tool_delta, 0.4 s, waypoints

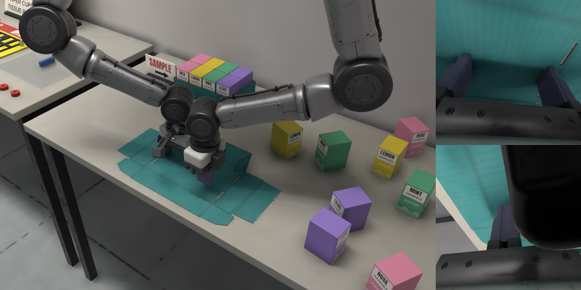R -24 675 737, 0 100 0, 59 0 81, 0. L -90 701 836, 0 100 0, -81 0 59, 94. Base. Camera 715, 1 62 79, 100 -1 0

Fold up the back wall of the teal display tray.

R507408504 L500501509500500500500 B500500500
